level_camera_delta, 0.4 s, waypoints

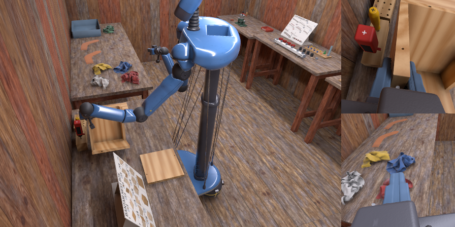R -176 884 2124, -60 27 76, 78 0 62, 0. L -508 995 1286, -23 75 62, 95 3 31, 23. Base. Camera 1300, 1 60 80, 100 -2 0

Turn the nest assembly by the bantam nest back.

R502500500500500500500 L524531436533501507477 B500500500
